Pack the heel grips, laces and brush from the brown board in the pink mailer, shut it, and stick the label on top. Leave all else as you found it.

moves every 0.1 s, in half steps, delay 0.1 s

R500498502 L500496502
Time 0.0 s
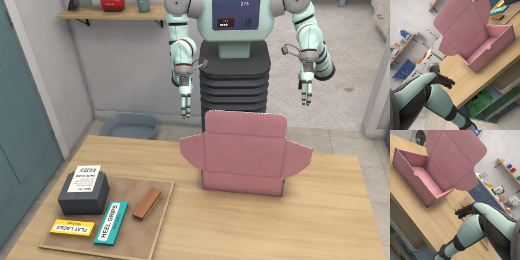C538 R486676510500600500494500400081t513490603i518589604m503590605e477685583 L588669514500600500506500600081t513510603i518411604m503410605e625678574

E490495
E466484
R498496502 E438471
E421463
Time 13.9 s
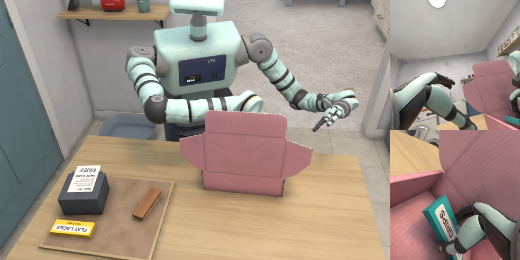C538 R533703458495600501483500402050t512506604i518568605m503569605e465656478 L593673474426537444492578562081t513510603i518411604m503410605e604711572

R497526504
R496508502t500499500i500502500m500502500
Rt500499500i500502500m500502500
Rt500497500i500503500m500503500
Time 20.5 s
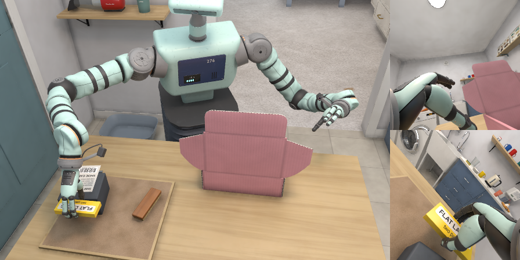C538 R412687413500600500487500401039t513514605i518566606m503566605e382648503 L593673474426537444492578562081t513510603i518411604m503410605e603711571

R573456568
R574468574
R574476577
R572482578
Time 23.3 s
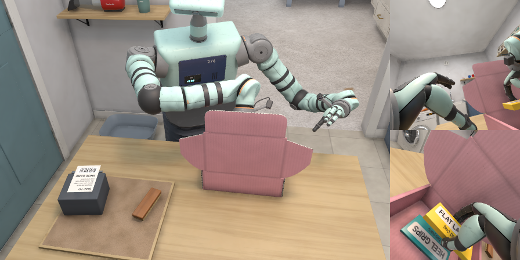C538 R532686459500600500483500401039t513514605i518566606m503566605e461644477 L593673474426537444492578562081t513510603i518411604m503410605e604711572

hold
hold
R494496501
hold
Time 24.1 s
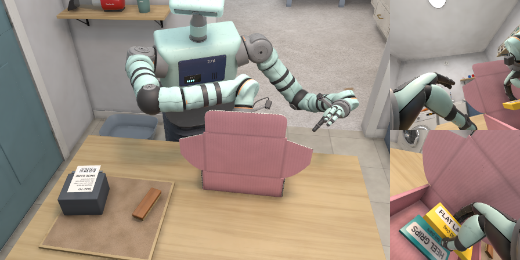C538 R532686459500600500483500401039t513514605i518566606m503566605e461644477 L593673474426537444492578562081t513510603i518411604m503410605e604711571

R498578502
R496566502t500513498i499493499m500494499
R496550502t500504500i500498500m500498500
R498532502t500499500i500501500m500501500e503534506
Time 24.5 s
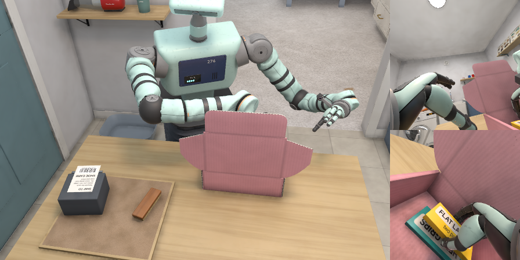C538 R532702459500600500483500401039t513514605i518566606m503566605e461654477 L593673474426537444492578562081t513510603i518411604m503410605e604711571

R498516502t500499500i500501500m500501500
Rt500499500i500502500m500502500
Rt500498500i500502500m500502500
Rt500494500i500506500m500506500
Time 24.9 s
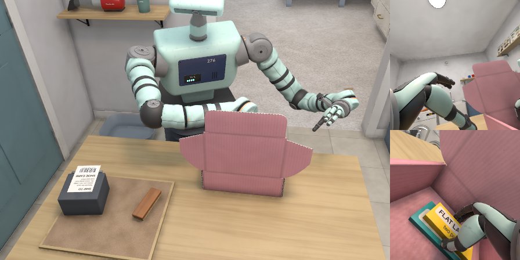C538 R532707459500600500483500401043t513512605i518568606m503568606e461658478 L593673474426537444492578562081t513510603i518411604m503410605e603711572

Rt500493500i500504500m500505500
Rt500493500m500503500
Rt500494500
hold
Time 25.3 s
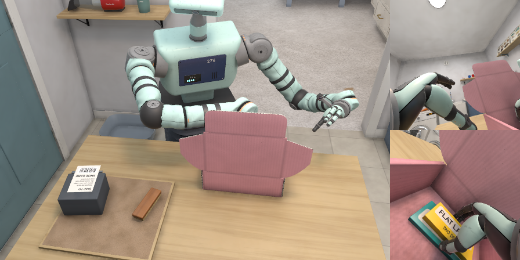C538 R532707459500600500483500401053t513507605i518572606m503573606e461658478 L593673474426537444492578562081t513510603i518411604m503410605e603711571

R494490503
R485464510500496500500t500501500
R470436522502490502500t500500499i500502500m500502500
R452426532504480501500
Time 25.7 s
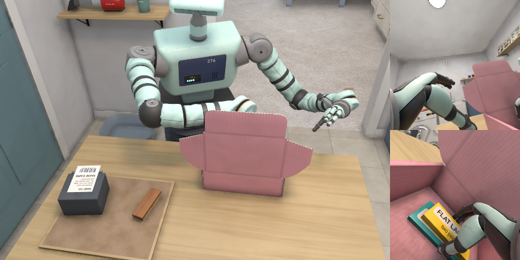C538 R531704459500600500484500401056t513504605i518572606m503573606e459656477 L593673474426537444492578562081t513510603i518411604m503410605e603711572

R436430540508470503500t500499500
R424438540508464503500
R416448539508464503500e403492498
R410456535510464503500e396504505
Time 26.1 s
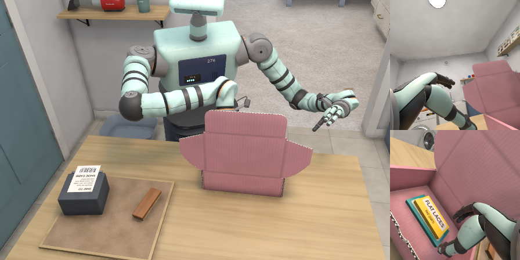C538 R518690467499600504505504400058t513504604i518574606m503574606e444647475 L593673474426537444492578562081t513510603i518411604m503410605e603711572

R403462530508464501500e387510516
R398470521506464501500e378520527
R394478509506464499500e374530542
R392488493506464499500e374540556
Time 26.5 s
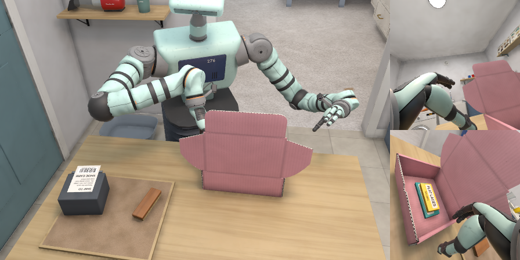C538 R498682473497600508532509406058t513504605i518574606m503575606e419649478 L593673474426537444492578562081t513510603i518411604m503410605e603711571

R395496479504466500500e383542567
R402502460502466498500e400544573
R411506445500464498500e425544566
R421510431498466496500
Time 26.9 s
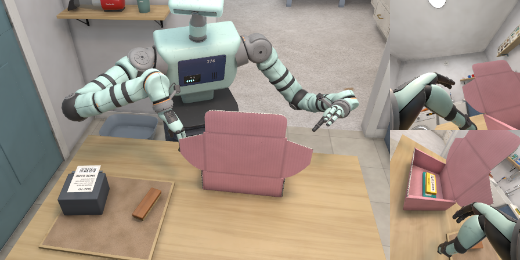C538 R476681468497599510556510418058t513504605i518574606m503575606e393658492 L593673474426537444492578562081t513510603i518411604m503410605e604711571

R434514420496466497500
R447516412494466497500
R458518408494466497500e525546489
R468524407492466497500e543546476
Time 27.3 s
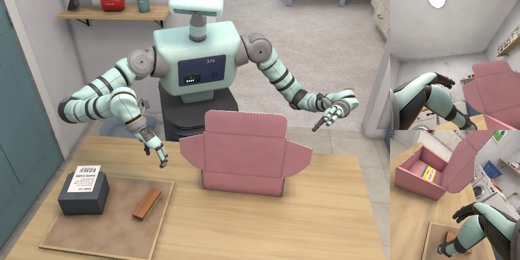C538 R461684451498600507576506435058t513504605i518574606m503575606e387667500 L593673474426537444492578562081t513510603i518411604m503410605e604711571

R477532410490466497500e551540472
R488546435492474499500e546538478
R495554462494482501500
R500534482494490501500
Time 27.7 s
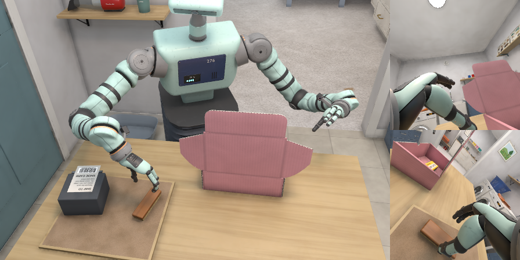C538 R455692432501600502589501455058t513504605i518574606m503575606e396676495 L593673474426537444492578562081t513510603i518411604m503410605e603711571

hold
hold
hold
hold
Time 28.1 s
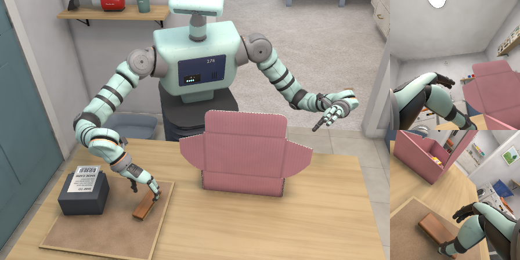C538 R455697429500600500591500459058t513504605i518574606m503575606e398679495 L593673474426537444492578562081t513510603i518411604m503410605e604711572

hold
hold
R502496504
hold
R500496502
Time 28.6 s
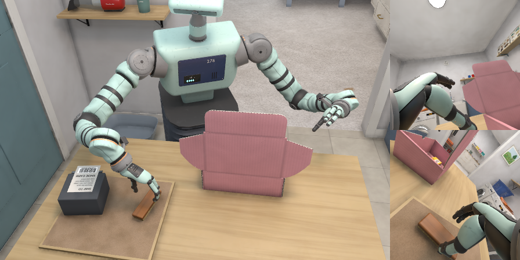C538 R455697429500600500591500459058t513504605i518574606m503575606e398679495 L593673474426537444492578562081t513510603i518411604m503410605e604711571

hold
hold
R498526502
R498552502t500502500i500499500m500497500
R500548502t500508500i500493500m500492500
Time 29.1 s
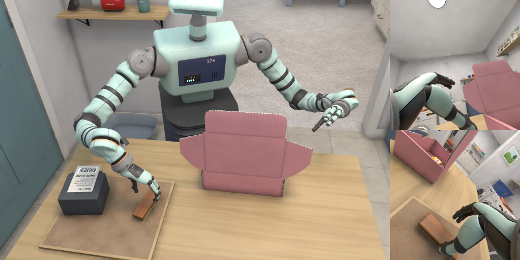C538 R455699429500600500591500459058t513504605i518574606m503575606e398680495 L593673474426537444492578562081t513510603i518411604m503410605e604711571

R500532502t500511500i500490500m500488500
R498516502t500511500i500490500m500488500
Rt500511500i500489500
Rt500509500i500494500m500494500
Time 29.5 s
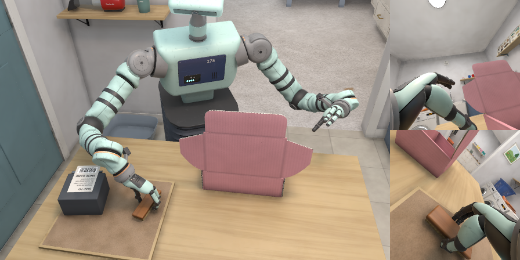C538 R455708429500600500591500459039t513513605i518565606m503564606e399685497 L593673474426537444492578562081t513510603i518411604m503410605e604711571

R500496502t500499499i500498499m500498499
R500492504t500505499i500495499m500496499
R504466518500502500500t501512497i499492498m500494498
R508440535500508500500t501518496i499490498
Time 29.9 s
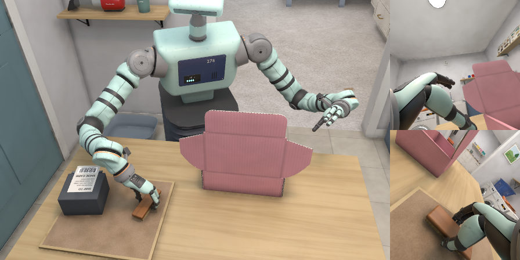C538 R455707430500600500591500459035t513513605i518561605m503561606e398685497 L593673474426537444492578562081t513510603i518411604m503410605e604711572

R515438557500520500500
R521448574500530500500t501518497i500489498m501493498e466480520
R528458579502536500500t501517497m501492498e470482518
R534464578502536500500
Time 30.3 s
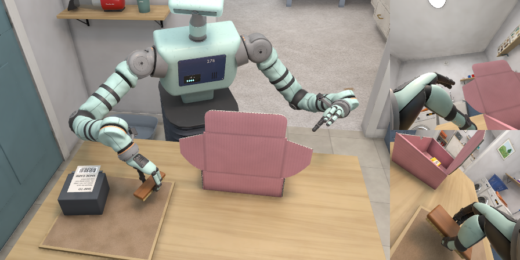C538 R458696441500600499584500446033t513515604i517561605m503561606e391679501 L593673474426537444492578562081t513510603i518411604m503410605e603711572

R540470578502536500500
R548470575502536498500
R557468568500536498500
R564468559500536500500e546462446
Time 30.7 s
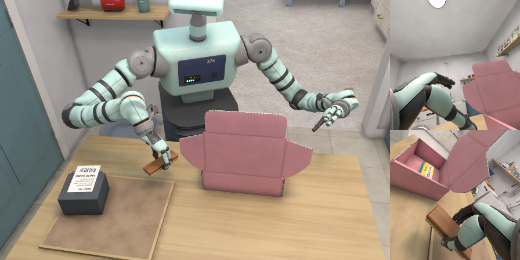C538 R467689457500600500566500425033t513515605i518560606m504560606e388672500 L593673474426537444492578562081t513510603i518411604m503410605e604711571

R572470546502536500500
R581474532502536498500
R587478519502538498500
R590480507500538498500
